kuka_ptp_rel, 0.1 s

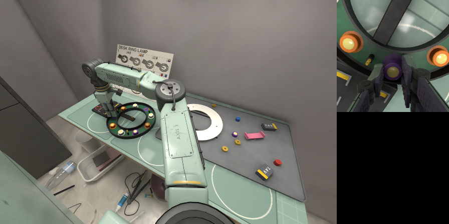R joints -27 101 -92 67 101 -92 -25, 535 551 45, 0 0 -100, -88 -48 0, 24. Torso joints 586. Base. Head 28 43. Camera 229 40 521, 64 35 -68, 47 -88 0

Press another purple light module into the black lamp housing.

PTP_REL {A1 0.01, A2 0.50, A3 -1.49, A4 0.22, A5 1.03, A6 1.19, A7 -0.05}
GRIP(14.1)
